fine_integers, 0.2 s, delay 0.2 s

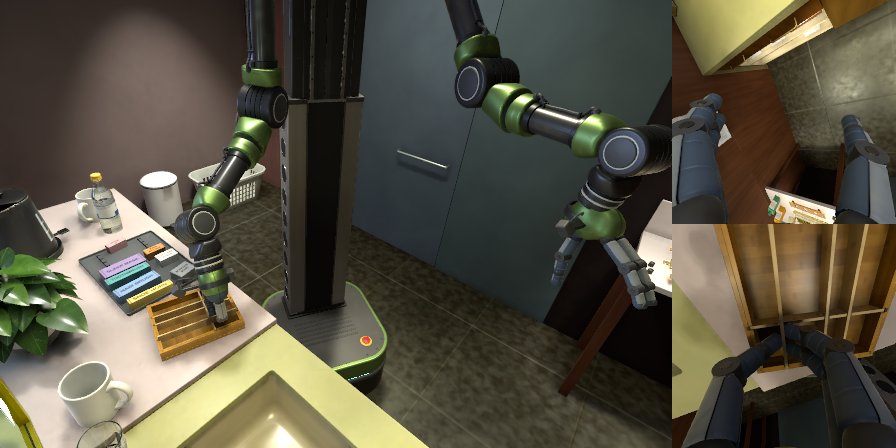R 338 -397 40, -12 0 -99, -97 -21 11, 0, tips 0 -9 146, 12 7 147, -12 8 147. L 727 222 304, 48 0 -88, -88 0 -48, 126, tips 0 75 145, 12 -74 147, -12 -74 147. Base. Camera 1002 -384 711, -78 32 -54, 35 94 6
33762,-39674,4044,23786,-19293,-1339,0,0,-932,14554,1152,743,14650,-1152,809,14687,72684,22159,30450,-19429,19429,-4945,12610,0,7519,14543,1152,-7410,14652,-1151,-7410,14652,0,0,0

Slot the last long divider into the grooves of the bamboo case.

33813,-39880,3964,23776,-19276,-1305,777,0,-1290,14485,1151,1328,14658,-1151,1202,14668,72702,22118,30461,-19419,19422,-4946,12610,0,7519,14542,1151,-7410,14652,-1151,-7410,14652,-20,-18,-2
